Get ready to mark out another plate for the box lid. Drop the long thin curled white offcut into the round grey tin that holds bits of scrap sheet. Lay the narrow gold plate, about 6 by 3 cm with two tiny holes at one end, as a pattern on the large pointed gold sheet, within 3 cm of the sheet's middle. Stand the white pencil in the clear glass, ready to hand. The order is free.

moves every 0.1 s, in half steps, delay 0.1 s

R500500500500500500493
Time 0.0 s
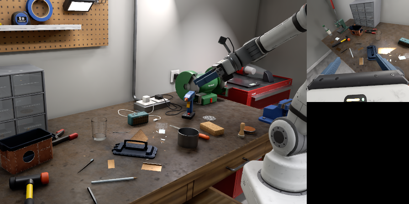C518 R542570506416554494506519598110e623497432

R489506496498498498500
R474518492493494497487
R454534489489498496500
R433548487487508492490
R420556483486518490500
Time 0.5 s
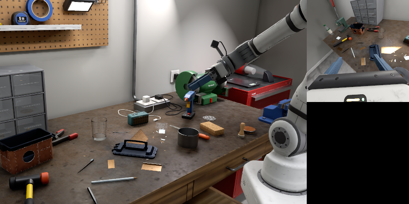C518 R535575505418556490505525597093e623496438

R416560483488526488493
R417560485490530486500
R418560485491532483494
R421558487493534483500
R425556488497534482493
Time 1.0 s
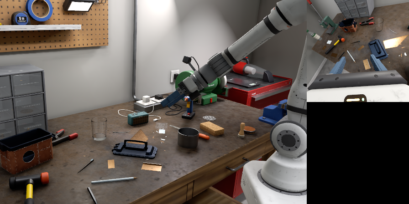C518 R513590500425566503532531590077e617493454

R427552490499534484500
R432550491501534484493
R436548490501534484500
R440544490504534485494
R442542491506532487500
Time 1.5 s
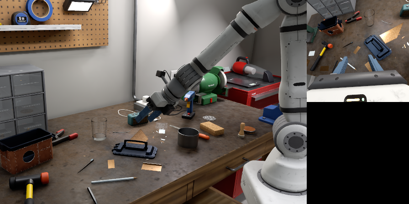C518 R497603498439576523559525577063e597494463

R444542493506534489493
R448540494507534491500
R450538494509534490500
R455538495509534490500
R455540495509534492500
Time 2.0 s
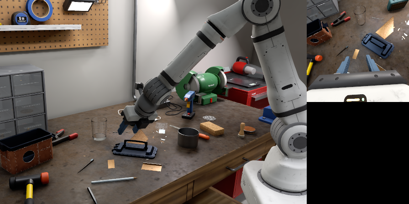C518 R481615496460580546584512553050e572501463

R457540497509536492500
R461540498509536494500
R464546500507532495500
R466552506507528495500
R475548508505520493500
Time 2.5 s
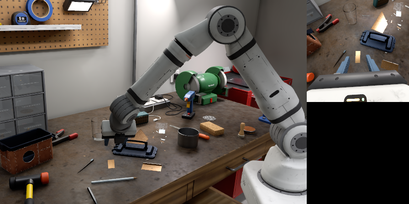C518 R471627495482578561597503525050e550515459

R489536508503510495500
R499518506
R503506504500500500500
hold
hold
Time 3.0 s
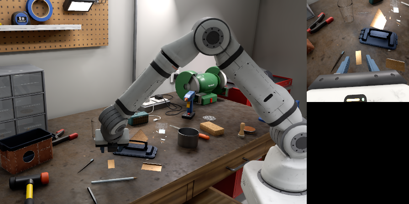C518 R468633497489577563598500518050e541523459

R500500500500500500495
R499512506
R498528514500500500490
R496550525
R497566529500500500495
R498562523
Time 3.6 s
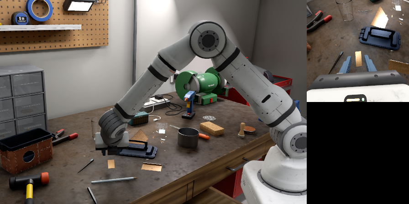C518 R468637499489577563598499518040e538526461

R498544514
R499524506
R500512502
hold
hold
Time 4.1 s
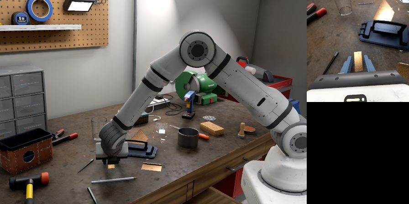C518 R467649503489576563598500518036e533532463

R500506500498500500496
hold
hold
hold
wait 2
R500506500500500500496
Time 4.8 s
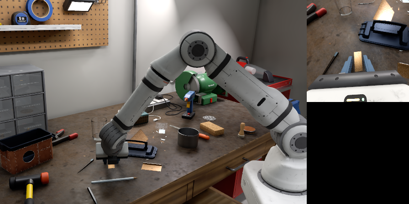C518 R467649503489577563598500518033e533532463

hold
R498506500498500498496
hold
R500506502500500500496
R500506502500500500500
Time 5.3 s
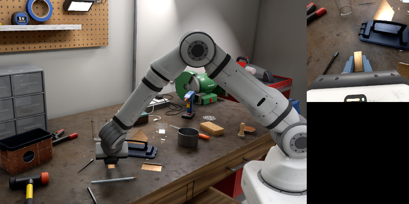C518 R467649503489577563598499518025e533532463

R502506500500500500496
hold
R502502500498500498496
R502494500
R502476502
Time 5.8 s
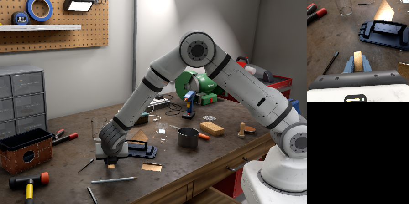C518 R467649503489577563598500518024e533532463

R500450502500500500505
R502444500
R500456500
R500476500
hold
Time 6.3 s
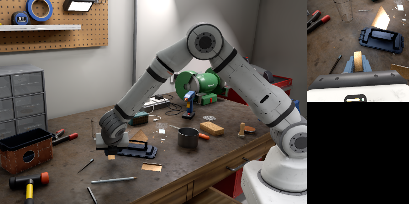C518 R468639503489577563598499518023e538526463

hold
R500500500
hold
R500490502500498502500
R503472508499496504500
R510462523496488503500
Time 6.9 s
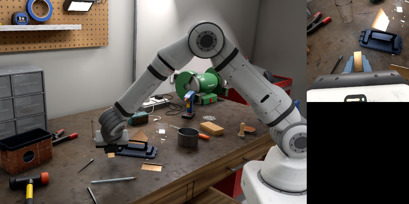C518 R467638503489577563598499518023e539525463

R517468544491478497500
R524482561489470494500
R527490566489466494500
R527496566491464495500
R527500566493462497500
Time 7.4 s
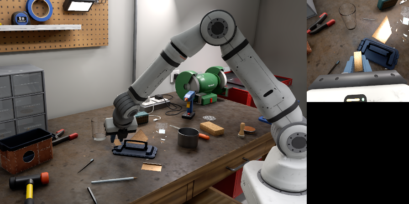C518 R472631515478582553592500538023e549517471

R526502569496462499500
R528504570496462499500
R528504572498462500500
R528506572501462504500
R528508572503464506500
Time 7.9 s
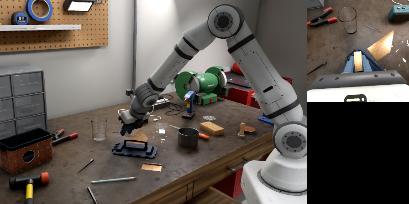C518 R478631531465584541576501565023e558513484

R528512570503464506500
R526514571505464507500
R526516571508464511500
R525528567510466511500
R524544561510470509500
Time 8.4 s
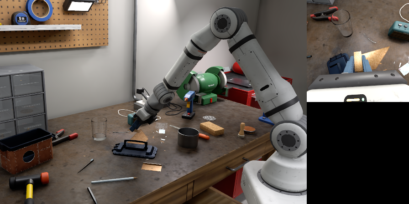C518 R485635550448581528550502587023e563516499

R518552546505478505500
R510550525500488502500
R503538508500496500496
R500522500
R500506498500500500496
